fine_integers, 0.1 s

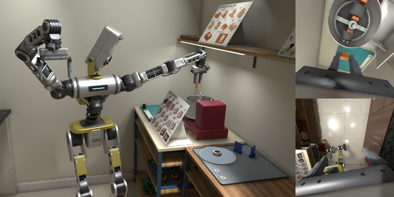R 402 -279 517, 0 0 -100, 0 -100 0, 110. L 50 783 333, -16 4 -99, -13 -99 -2, 28. Base. Camera 1608 -450 749, -85 45 -27, 46 89 2
40193,-27928,51721,31416,0,4,11000,5046,78258,33339,-30968,2007,2505,2757,0,0,0

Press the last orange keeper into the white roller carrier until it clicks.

40208,-27934,51713,31418,-1,1,11000,4741,78393,31033,-30823,4034,2696,2541,6,-1,0
